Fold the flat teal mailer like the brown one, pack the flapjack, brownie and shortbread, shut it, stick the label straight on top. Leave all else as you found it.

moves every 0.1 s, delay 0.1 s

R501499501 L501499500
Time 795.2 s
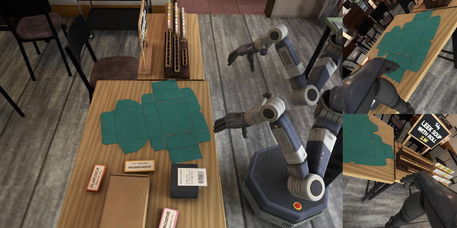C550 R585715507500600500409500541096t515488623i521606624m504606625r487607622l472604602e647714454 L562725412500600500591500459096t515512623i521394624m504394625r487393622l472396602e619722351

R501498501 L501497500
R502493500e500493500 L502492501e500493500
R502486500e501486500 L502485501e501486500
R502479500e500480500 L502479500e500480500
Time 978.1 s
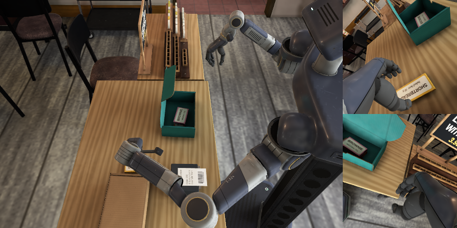C550 R557719516523596482405526517024t515527624i521566625m504566626r487567622l472569609e636701510 L466740391500600500506500400069t515495624i521411626m504412625r488411621l472409608e520682311

L501515499500501500500
L501530498500502500500
L501533497
L500528497e501512506
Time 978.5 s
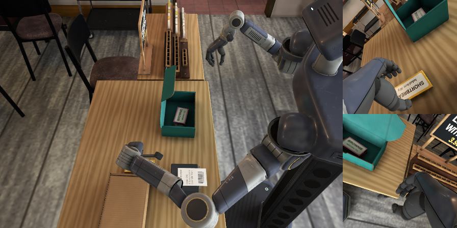C550 R556719516523596482405526517024t515527624i521566625m504566626r487567622l472569609e636701510 L466751390501600500504500400069t515495624i521411626m504412625r488411621l472409608e521688313

L500523499
L501517500
L501509500
hold
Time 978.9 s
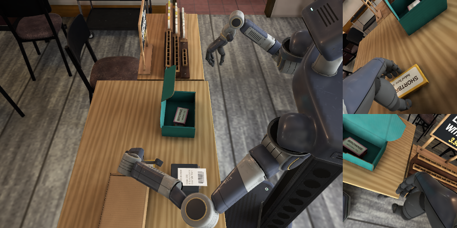C550 R556719516523596482405526517024t515527624i521566625m504566626r487567622l472569609e636701510 L466759390500600500504500400069t515495624i521411626m504412625r488411621l472409608e521691315

hold
L501499499t500496500i500503500m500504500r500505500l500507501
Lt500495500i500504500m500505500l500508501
Lm500505500r500505500l500507501
Lt500496500i500504500m500505500r500505500l500505500
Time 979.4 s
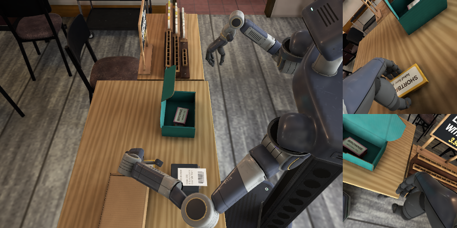C550 R556719516523596482405526517024t515527624i521566625m504566626r487567622l472569609e636701510 L466759390500600500504500400060t515491624i521414626m504416625r488416621l472417609e521691315

Lt500496500i500504500m500505500r500505500l500505500
Lt500496500i500504500m500505500r500505500l500504500
Lt500496500i500504500m500505500r500505500l500505500
Lt500501500i500504500m501500500r500505500l500505500
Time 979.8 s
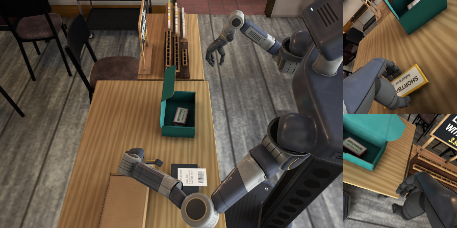C550 R556719516523596482405526517024t515527624i521566625m504566626r487567622l472569609e636701510 L466759390500600500504500400053t515488624i521419626m504421626r488421621l472423609e521691315

Li500505500m500499500r499500500l500505500
Li501505500r500499500l500505500
Lt500497500i501500500m500501500r500501500l500499500
Lt500491499i500501499m500503499r500501500
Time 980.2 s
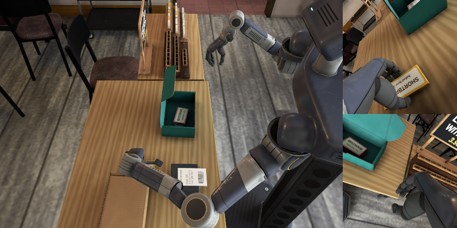C550 R556719516523596482405526517024t515527624i521566625m504566626r487567622l472569609e636701510 L466759390500600500504500400054t515490624i521422626m504420626r487422622l472428609e521691315

Lt501487499i499504499m500504499
Lt501487499i499506499r500502500
Li500508499m500504499
Lt500488499m500505499l500501500
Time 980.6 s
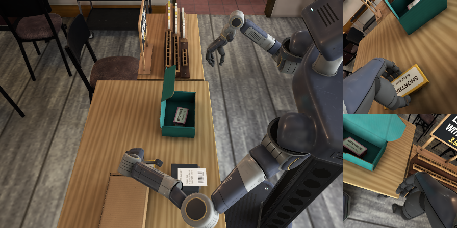C550 R556719516523596482405526517024t515527624i521566625m504566626r487567622l472569609e636701510 L466759390500600500504500400050t516487624i521421625m504422625r487422622l472425609e521691315

hold
hold
L501491499
L501481499
L500468499e496483494
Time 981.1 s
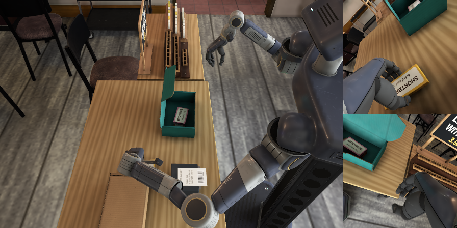C550 R556719516523596482405526517024t515527624i521566625m504566626r487567622l472569609e636701510 L466755390500600500504500400050t516487624i521422625m504422625r487423622l472426609e521689314

L501457500e495477493
L501454501500499500500e496476493
L501458502500496500500e498479493
L501470504500491500500e499483494
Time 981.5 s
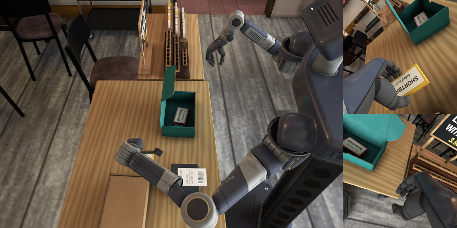C550 R557719516523596482405526517024t515527624i521566625m504566626r487567622l472569609e636701510 L466738390500600500506500400050t516487624i521422625m504422625r487423622l472426609e520682311

L501481507500487500500e500487495
L501490508500484500500e501490495
L502495508501482500500e500488496
L502496509501481500500e499485497
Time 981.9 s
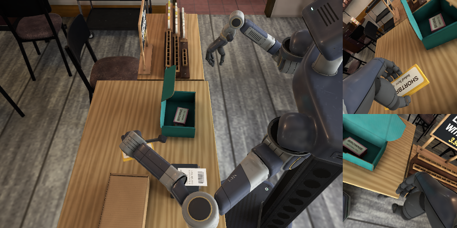C550 R556719516523596482405526517024t515527624i521566625m504566626r487567622l472569609e636701510 L466731394500600500530500405050t516487624i521422625m504422625r487423622l472426609e520674308

L503496509500481500500e498485499
L507496508500481500500e498485500
L513496506500481500500t499488499m501504500r501503499e499483499
L524498503500481500500e501481497
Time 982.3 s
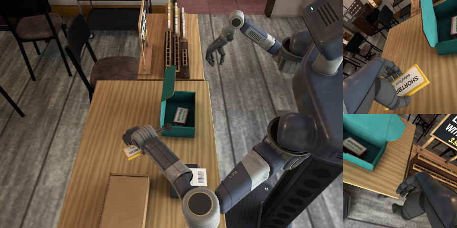C550 R556719516523596482405526517024t515527624i521566625m504566626r487567622l472569609e636701510 L469729398500600500556500417050t516487624i521422625m504422625r487423622l472426609e519666307

L534499500500481500500e504484493
Re498500502 L541499498500481500500e504492494
Re499499502 L546499499500482499500e503502496
L548499503501483499500e499509503
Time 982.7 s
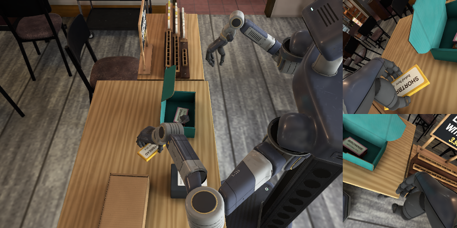C550 R557719516523596482405526517024t515527624i521566625m504566626r487567622l472569609e636701510 L483729397499600499574500433050t515488624i521422625m504423626r488423621l472426609e521662305

L549500507500485500500e493514509
L546500513500487500500e486516523
L541500519500488500500e480516535
L530500530500490499500e475512548
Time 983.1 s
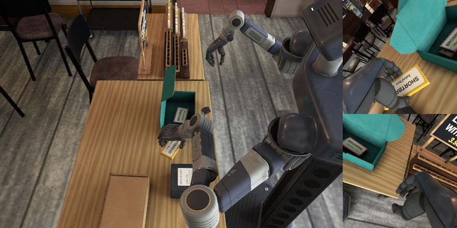C550 R557719516523596482405526517024t515527624i521566625m504566626r487567622l472569609e636701510 L506729403499600500588501453050t515488625i521423625m504423626r488423621l472426609e516669313

L518500541500493499500e476512559
L509501548500494500500e480509564
L504501551500494500500e486506564
L503501552500495500500e493506563
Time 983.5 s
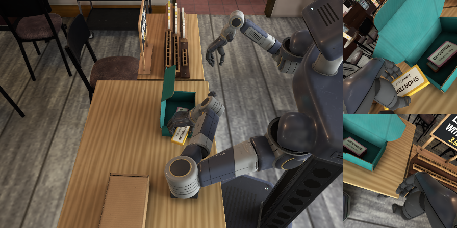C550 R556719516523596482405526517024t515527624i521566625m504566626r487567622l472569609e636701510 L511730421500600500592500461050t515488625i521423625m504423626r488423621l472426609e508673333

L503501552500495500500m500503499r500501500e499505561
L503501552500495500500e504505558
L503502551500495500500e508502555
L502509545501496500500e511504547
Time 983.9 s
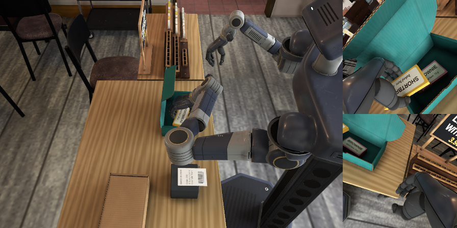C550 R557719516523596482405526517024t515527624i521566625m504566626r487567622l472569609e636701510 L512731447500600499595499470050t515488624i521423625m504422625r488423621l472426609e508675366

L500517538501497501500e512508536
L499527525e511513524
L498532514e509516513
L498530506501500500500e507515507
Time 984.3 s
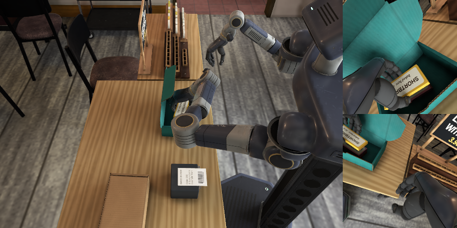C550 R557719517523596482405526517024t515527624i521566625m504566626r487567622l472569609e636701510 L511742460500600499596500473050t515488624i521423625m504422625r488423621l472426609e513680378

L500525501e505512503
L501517499e503508501
L501510498t501487499i499506500
hold
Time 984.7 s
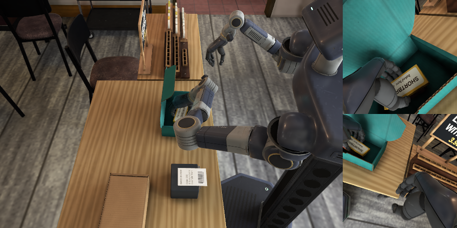C550 R557719516523596482405526517024t515527624i521566625m504566626r487567622l472569609e636701510 L511750461500600500596500473050t515487624i521422625m504422625r488423621l472426609e515684379

L500500499
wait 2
Lt500490499i500505499
Lt500497500i500502500m500501500r500501500
Lt500501500i500499500m500499500r500499500l500499500
Lt500502500i500498500m500498500r500497500l500497500
Lt500503500i500496500m500496500r500496500l500496500
